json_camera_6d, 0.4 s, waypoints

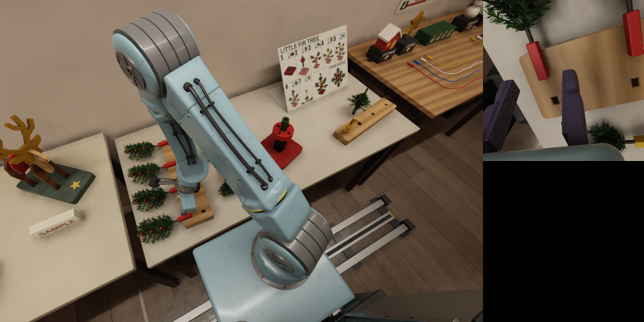R -203 128 747, -35 60 72, -31 -80 52, 44. Base. Camera 807, 0 -55 -83
{"arm": {"position": [-0.203, 0.128, 0.747], "rotation": [-0.885, 0.037, -0.464, -0.306, -0.797, 0.520], "gripper": 0.044}, "base": [0.000, 0.000, 0.000]}

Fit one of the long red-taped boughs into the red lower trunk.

{"arm": {"position": [-0.218, 0.158, 0.754], "rotation": [-0.889, 0.152, -0.433, -0.378, -0.776, 0.504], "gripper": 0.044}, "base": [0.000, 0.000, 0.000]}
